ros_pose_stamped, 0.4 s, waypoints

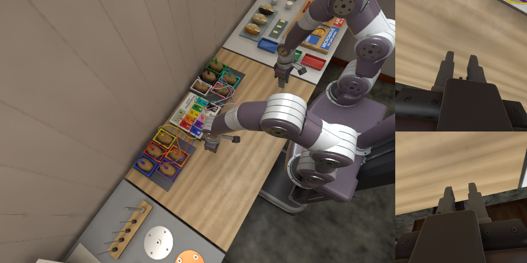R 297 -205 114, -21 2 -98, -10 -100 0, 25. L 412 259 138, 1 0 -100, 20 -98 1, 25. Base. Camera 229 487 1017, 30 -26 -92, -83 -54 -12
right_pose: {position: {x: 0.2971, y: -0.2049, z: 0.1142}, orientation: {x: -0.993, y: 0.050, z: 0.107, w: 0.004}}
right_gripper: {position: 0.0255}
left_pose: {position: {x: 0.4118, y: 0.2595, z: 0.1383}, orientation: {x: 0.995, y: 0.099, z: 0.007, w: 0.003}}
left_gripper: {position: 0.0252}
base: {forward: 0.0000, left: 0.0000, turn_left: 0.000}

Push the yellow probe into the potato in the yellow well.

right_pose: {position: {x: 0.2967, y: -0.2050, z: 0.1143}, orientation: {x: -0.993, y: 0.050, z: 0.106, w: 0.004}}
left_pose: {position: {x: 0.3173, y: 0.2352, z: 0.1223}, orientation: {x: 0.992, y: 0.091, z: -0.085, w: 0.009}}
base: {forward: 0.0004, left: 0.0001, turn_left: 0.000}
